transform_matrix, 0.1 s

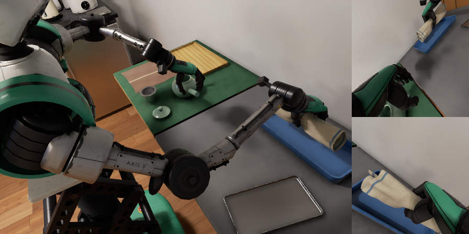R 690 -254 100, 9 1 -100, 100 3 9, 9, tips 15 31 124, 22 57 126, 4 52 125, -13 63 121, -27 67 109. L 469 78 143, 4 -1 -100, -96 28 -4, 45, tips 15 -17 124, 21 -76 126, 4 -77 125, -13 -77 122, -28 -80 109. Base. Camera 163 -616 692, 22 71 -66, 88 -44 -17
right matrix: -0.032 0.995 0.090 0.690 0.999 0.032 0.005 -0.254 0.003 0.090 -0.996 0.100; gripper: 0.009; thumb: 0.015 0.031 0.124; index: 0.022 0.057 0.126; middle: 0.004 0.052 0.125; ring: -0.013 0.063 0.121; little: -0.027 0.067 0.109
left matrix: -0.282 -0.959 0.038 0.469 -0.959 0.282 -0.008 0.078 -0.003 -0.038 -0.999 0.143; gripper: 0.045; thumb: 0.015 -0.017 0.124; index: 0.021 -0.076 0.126; middle: 0.004 -0.077 0.125; ring: -0.013 -0.077 0.122; little: -0.028 -0.080 0.109
base: 0.000 0.000 0.000

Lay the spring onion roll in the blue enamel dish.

right matrix: -0.025 0.994 0.105 0.715 1.000 0.024 0.003 -0.259 0.000 0.105 -0.994 0.088; gripper: 0.000; thumb: 0.015 0.033 0.124; index: 0.021 0.054 0.125; middle: 0.004 0.054 0.125; little: -0.027 0.066 0.109
left matrix: -0.283 -0.959 0.037 0.469 -0.959 0.282 -0.009 0.078 -0.002 -0.038 -0.999 0.143; index: 0.021 -0.076 0.125; ring: -0.013 -0.078 0.122
